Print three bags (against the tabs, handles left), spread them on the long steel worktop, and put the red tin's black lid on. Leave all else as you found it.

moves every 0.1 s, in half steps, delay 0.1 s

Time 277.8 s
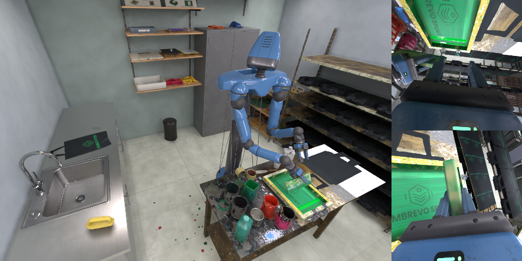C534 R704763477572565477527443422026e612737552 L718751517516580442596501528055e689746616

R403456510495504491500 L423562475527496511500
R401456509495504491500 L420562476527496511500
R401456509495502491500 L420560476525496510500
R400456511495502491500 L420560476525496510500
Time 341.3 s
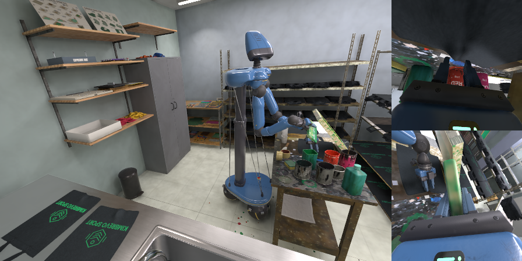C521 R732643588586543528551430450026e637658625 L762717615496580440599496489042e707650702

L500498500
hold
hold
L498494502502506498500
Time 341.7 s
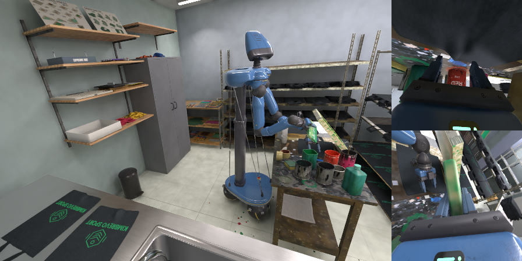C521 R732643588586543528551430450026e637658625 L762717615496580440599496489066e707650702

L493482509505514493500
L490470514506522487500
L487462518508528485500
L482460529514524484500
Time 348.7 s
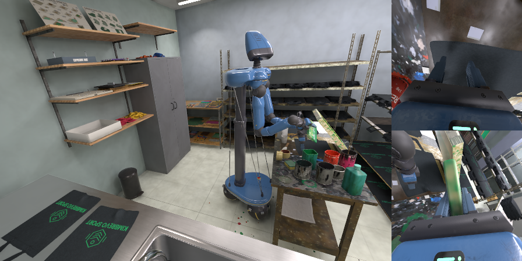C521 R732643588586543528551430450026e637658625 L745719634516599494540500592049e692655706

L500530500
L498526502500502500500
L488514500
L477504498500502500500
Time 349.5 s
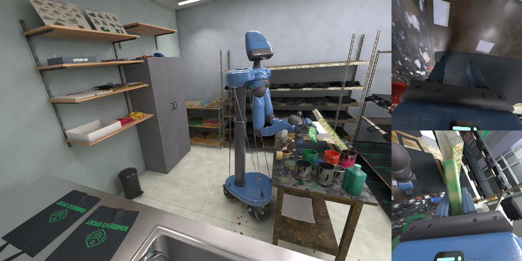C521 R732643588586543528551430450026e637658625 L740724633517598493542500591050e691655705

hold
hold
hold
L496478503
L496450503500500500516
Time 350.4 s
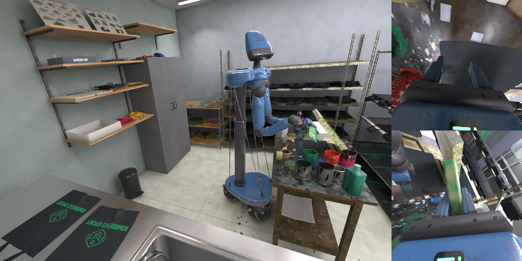C521 R732643588586543528551430450026e637658625 L739706634523597488544501590065e688656710

L504400512491506479500
L508398511491506479500
L511398508491506481500
L515400506491506481500
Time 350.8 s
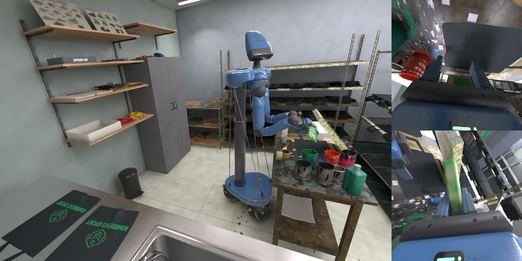C521 R732643588586543528551430450026e637658625 L740684636537591480548501588065e684657715

L521400503491504481500
L524400500491504483500
L528400498492506485500
L532402497492506485500
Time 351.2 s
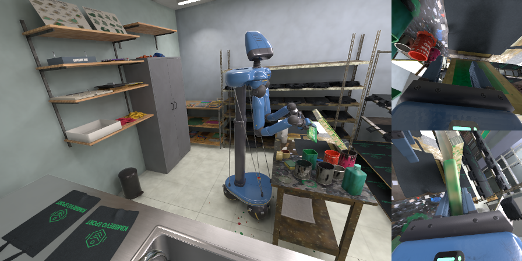C521 R732643588586543528551430450026e637658625 L745661637547584471551500586065e686657713

L534404497492504487500
L532408497492504487500
L526424496494504489500
L518444497496504490500
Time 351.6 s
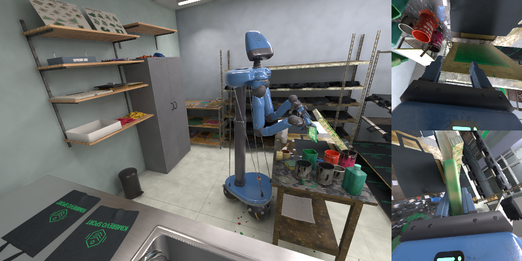C521 R732643588586543528551430450026e637658625 L752641636554576464555500584065e692654705

L510470500497502494500
L502490502
hold
hold
hold
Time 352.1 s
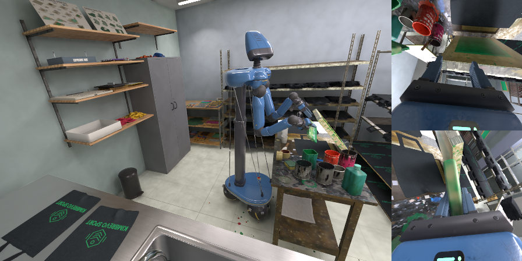C521 R732643588586543528551430450026e637658625 L754635636556574462556500583065e694653701

L525488490500494502489
L551474480503490504500
L570464470503486506500
L582462467503482508500
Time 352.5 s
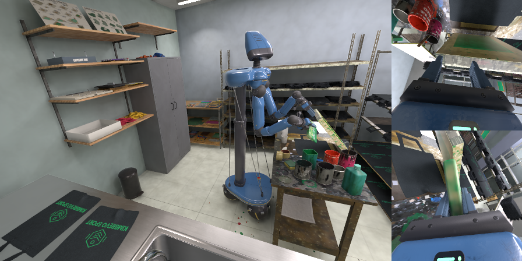C521 R731643588586543527551429451026e637658625 L761631633556576466552500586065e699650696

L572480472506482509500
L552506482506486511500
L514536496506492513500
L476558512506498513500
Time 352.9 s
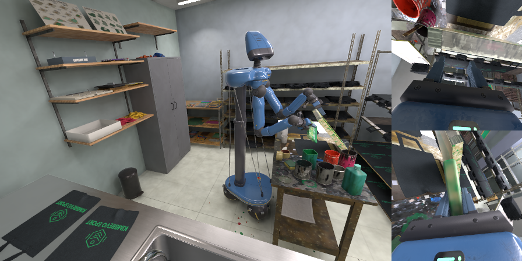C521 R732643588586543528551430450026e637658625 L775630627553582476541500591054e711640685

L447570525504500512500
L432574531504500512500
L428578532506500511500
L430580530506502511500
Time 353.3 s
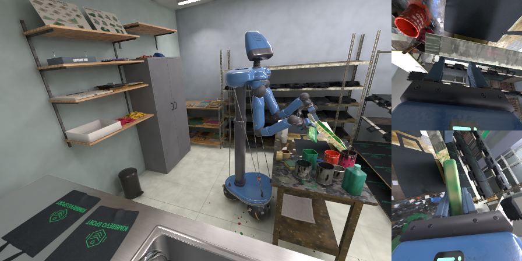C521 R732643588586543528551430450026e637658625 L764645632546587480540500592055e704646691

L434584529504502512500
L438588528504500514500
L441592526506500513500
L447592523506500511500
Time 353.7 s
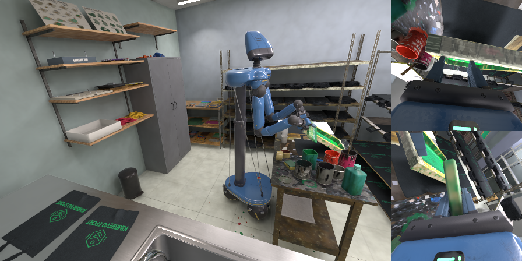C521 R732643588586543528551430450026e637658625 L750663638538591483541500591054e693654703

L451596522506500511500
L457598521506500513500
L462596516506500513500
L468594513504500512500
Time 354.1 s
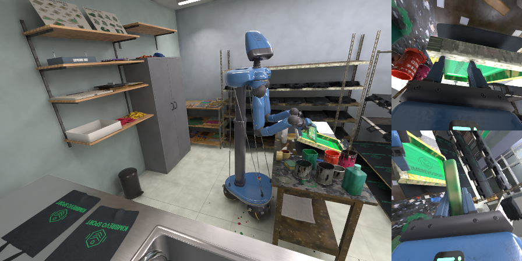C521 R732643588586543528551430450026e637658625 L740684643530595487540500592054e686657714

L476586512504502510500
L481576509503502508500
L487568506503500508500
L489562506503500508500
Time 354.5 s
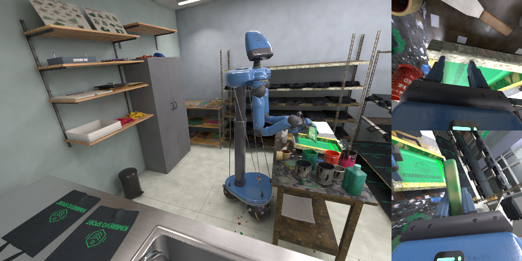C521 R732643588586543528551430450026e637658625 L735702645524597489541500591055e682658720

L490556504503500506500
L492548503503500506500
L496528503
L498510502
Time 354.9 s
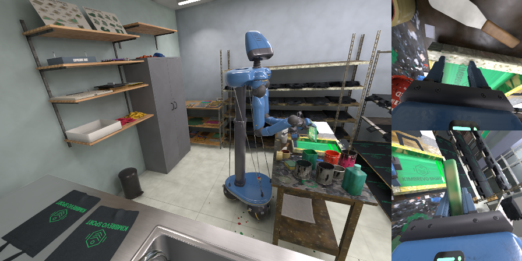C521 R732643588586543528551430450026e637658625 L733713646519598491540500591055e682658720

hold
hold
hold
R524504510498500502500 L506472509495502493500
R552512522497498505500 L513442518491506483500
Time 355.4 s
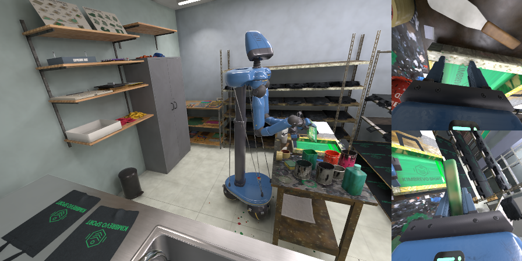C521 R732643588586543527551430450026e637658625 L733713646520598491541500591054e682658720

R572518531497496507500 L525418526488506476500
R585520535497498507500 L533410539486506474500
R591522538495498507500 L541416554486506476500
R591522538495496507500 L549428565489506480500
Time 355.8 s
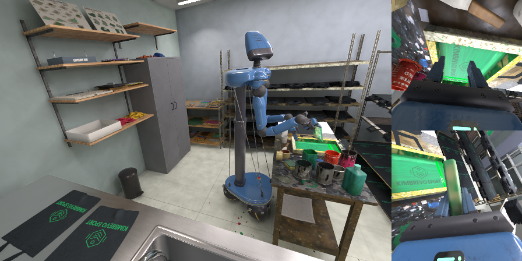C521 R749648595583548528556431453026e643658622 L739695653535591480545502589054e677659729

R591522538497496507500 L554436572491504483500
R591522536497498507500 L557440574493504485500
R591522538495498507500 L557442576493504485500
R590524540495498509500 L555442576493504485500
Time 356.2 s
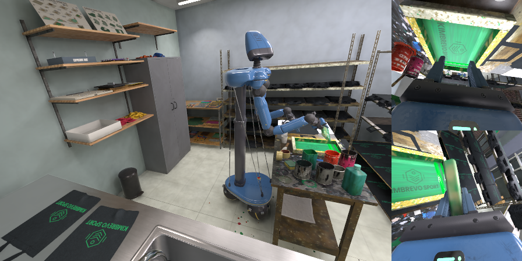C521 R770653603580553530560433456026e655655618 L751682669545585473549502587054e669658736

R586524543495498509500 L553442577492502485500
R585526547495498507500 L553444575492502485500
R581530552495496507500 L555442574493504483500
R576532557497496507500 L555442574493504483500
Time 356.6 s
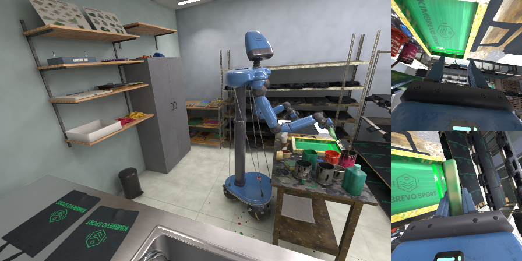C521 R789660614575559530565436460026e670650618 L763669686553577466552502586054e664657734

R573532561497498507500 L553442577493502485500
R569534564495498507500 L553442577494502487500
R564536569495498507500 L555442574492504485500
R560538571497498507500 L552444573492504485500
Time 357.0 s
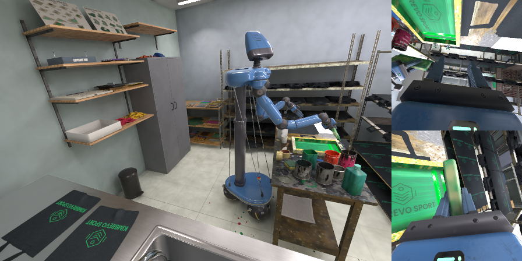C521 R805668627571563530570439463026e683643621 L775656703561569460554501584054e670658729

R558538572497498507500 L542454562494502489500
R556536570495498507500 L530466546497500492500
R548530557495498507500 L516480524499500494500
R535520541497498505500
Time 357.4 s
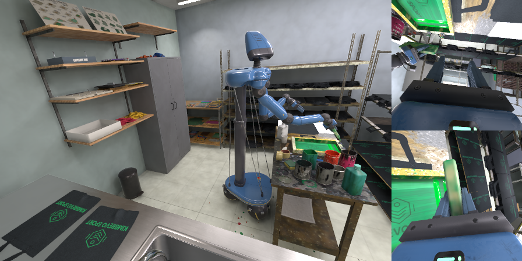C521 R818677643567568530574442466026e697633627 L783647715565562456556500583054e682659729

R516508522
hold
hold
hold
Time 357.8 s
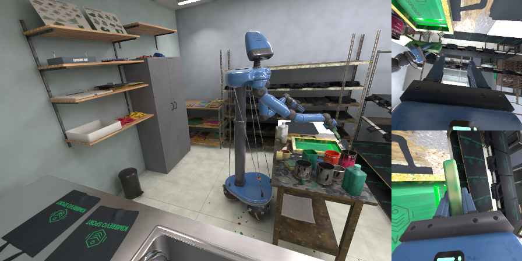C521 R821679647566569530575443467026e703626630 L784646715566561456556500583054e682659729

hold
L500500502
hold
hold
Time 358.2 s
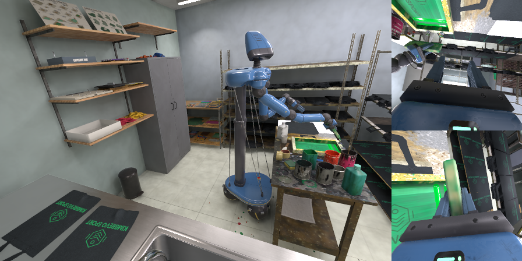C521 R821679647566569530575443467026e703626630 L784647715566562456556500583054e682658729

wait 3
L498498500
hold
hold
R498498498 L498500500
R498504498e500508498 L498508500e500508500
R498518500e500520500 L498520500e500520500
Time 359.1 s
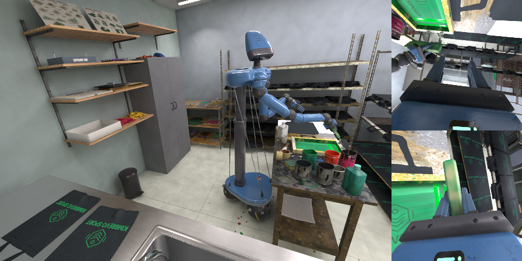C521 R821679647566569530575443467026e703626630 L783647715566561456556500583054e682659729

R500530500e500532500 L500532500e502534500
R500542500e502538500 L500542500e498540500
R500552500e504538499 L500552500e492542499
R500546500e502538500 L500548500e496540499
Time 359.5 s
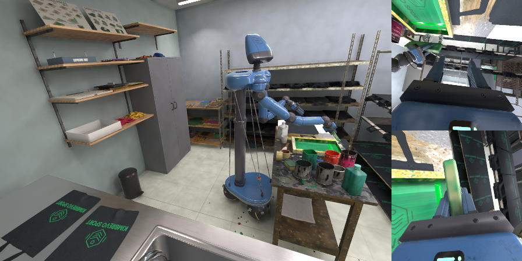C521 R821688647566569530575443467026e703632630 L783655715566562456556500583054e682665729

R500536500e500540500 L498538500e500540500
R498534500e500542500 L498536500e502540500
R498536500e500542498 L498538500e502540500
R498540500e500540500 L498540500e500540500
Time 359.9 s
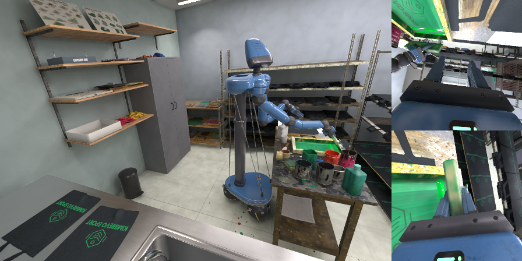C521 R821697647566569530575443467026e704641630 L783665715566562456556500583054e681674729

R500538500e500540498 L500538500e502540500
R500536500e500540498 L500538500e502540500
R500536498e500540498 L498538500e502540500
R498538498e500540498 L498538500e500540500
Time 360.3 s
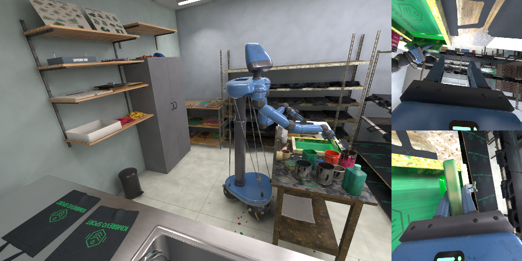C521 R821706647566569530575443467026e704650630 L783674715566562456556500583054e681683729

R498532500e498540500 L498532500e504538501
R500522500e498540500 L500522500e511536502
L500508500
hold
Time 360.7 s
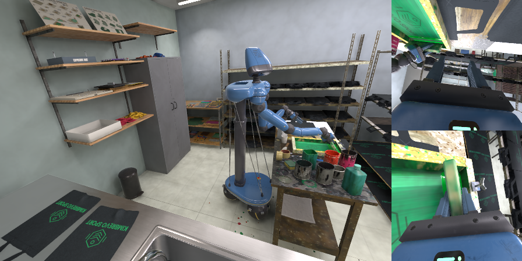C521 R821713647566569530575443467026e703659630 L783680715566561456556500583054e682692729

R498496500
hold
hold
R500510500
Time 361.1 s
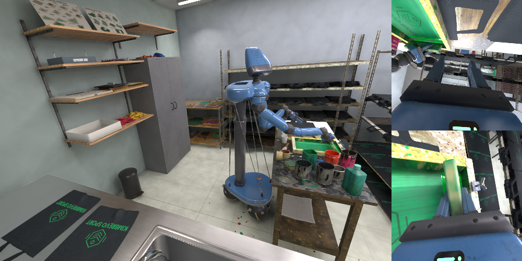C521 R821712647566569530575442467026e703660630 L783680715566561456556500583054e682692729

R500524500
R500528500
R496524503500500502500
R475516510505498507500
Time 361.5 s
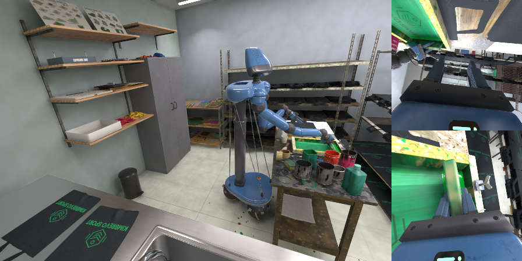C521 R822716647567568529574442467026e704658630 L783680715566561456556500583054e682692729

R451514520508500515500
R437514526509500521500
R434514529512500522500
R432514531512500522500
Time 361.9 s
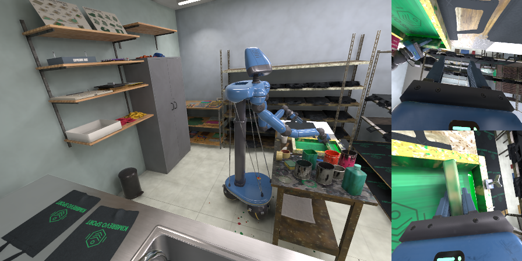C521 R812716651561573532579450465026e698665631 L783680715566561456556500583054e682692729

R430514532512498522500
R430514532512498524500
R430516532512500524500
R430516532512500522500
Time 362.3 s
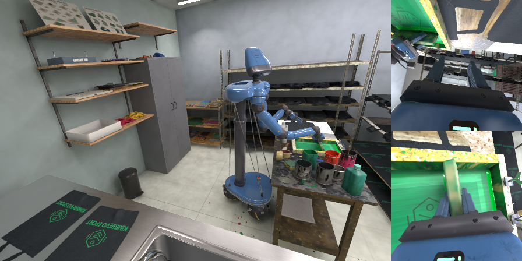C521 R798715657550578537585463462026e690672632 L783680715566561456556500583054e682692729

R430516532512500524500
R430516532512500524500
R430516530512498522500
R430516530512498522500
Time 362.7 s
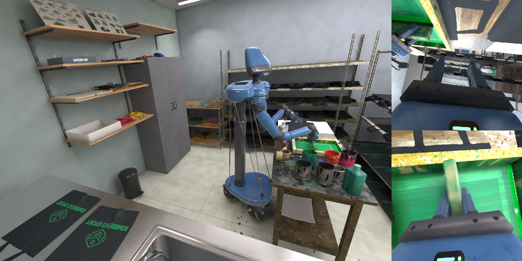C521 R784715663540582541589477460026e683677633 L783680715566561456556500583054e682692729

R430516532512500524500
R430516532512500524500
R430518532512498522500
R430518532512500522500
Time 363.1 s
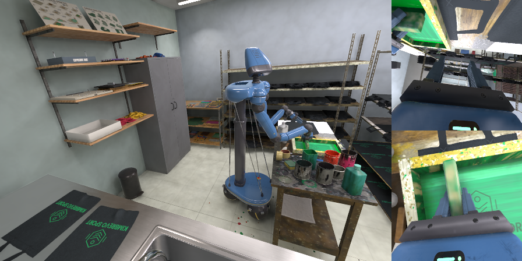C521 R770715669527584547591493459026e677681634 L783680715566561456556500583054e682692729

R430516532512500522500
R432516529511498520500
R441516526509500519500
R466516516
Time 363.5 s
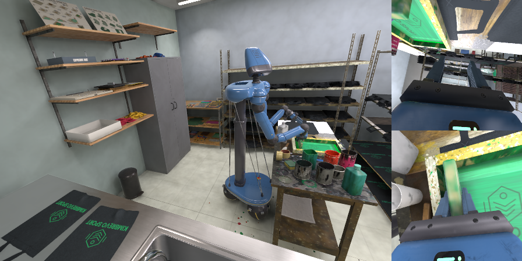C521 R757715675516584552591508459026e671684635 L783680715566561456556500583054e682692729

R487514506505500505500 L502502500
R494504501
R498492500
R502478500
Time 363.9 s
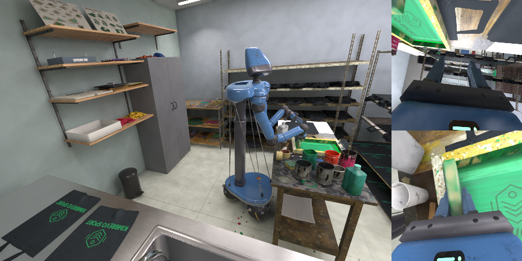C521 R755715676513584553591511459026e670684635 L783680715566562456556500583054e682692729

R504472497
R502482498
hold
R500498500
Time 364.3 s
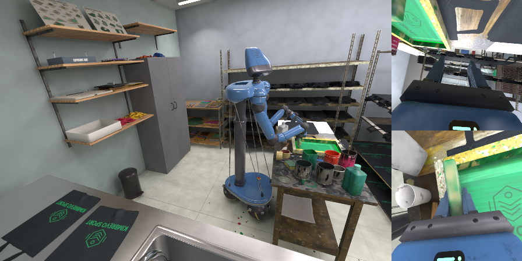C521 R756711676513583554591512459026e671684635 L783680715566561456556500583054e682692729

hold
hold
hold
R498490498e502492500 L498492500e502494500
R500478498e502480500 L500480500e502480500
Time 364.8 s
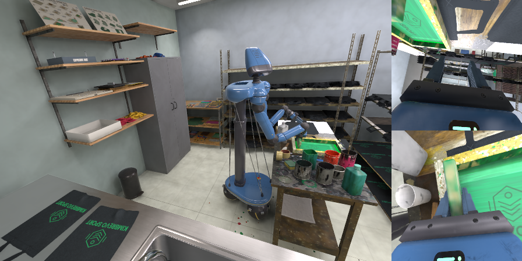C521 R756711676513583554591512459026e671684635 L783680715566561456556500583054e682692729

R500466500e502466500 L500466500e500466500
R498456500e502458500 L500456500e502460500
R498446500e504456501 L498446500e509458503
R500450500e504458499 L498450500e506460501
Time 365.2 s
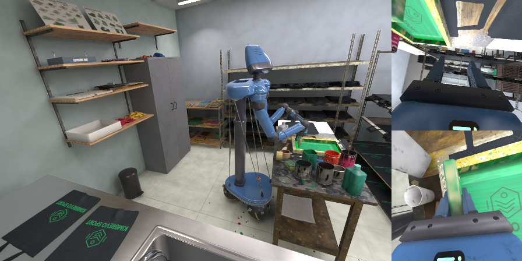C521 R756704676513583554591512459026e672677635 L783673715566562456556500583054e683686729

R500458500e502460500 L500460500e502460500
R498462500e500460500 L500464500e500460500
R498460498e500460500 L500462500e498460500
R498460498e500460500 L498460500e498460500
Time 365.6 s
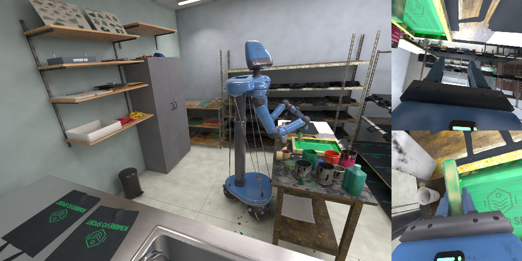C521 R756694676513583554591512459026e672668635 L783663715566562456556500583054e684677729

R500458500e502460500 L498458500e500460500
R500458500e502460500 L498460500e500460500
R500462500e502460500 L500462500e498460500
R500462500e500460500 L500462500e500460500
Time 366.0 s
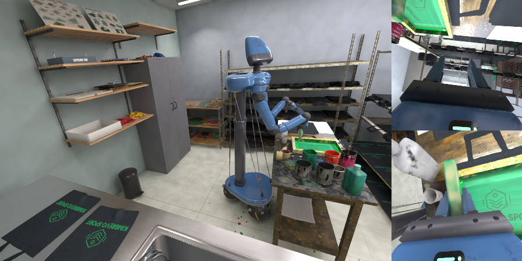C521 R756685676513583554591512459026e672659635 L783654715566562456556500583054e684668729

R498464500e500460500 L500464500e498460498
R498472500e498464500 L498474500e489462498
Le492480499
L500498500
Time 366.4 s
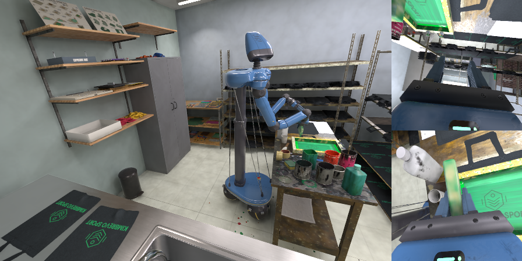C521 R756678676513583554591512459026e672651635 L783647715565562456556500583054e682659729

R500498498
hold
hold
R497500496499494492500
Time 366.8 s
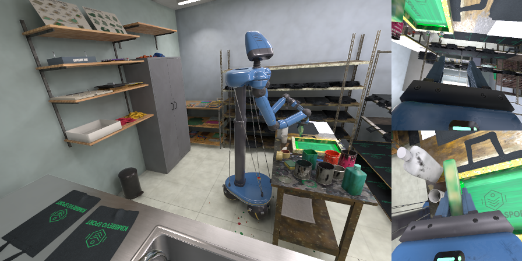C521 R756678676513583554591512459026e671650635 L783647715566562456556500583054e682659729

R497504492497488484500
R494508489496482476500
R494510487496480472500
R494510487497480470500
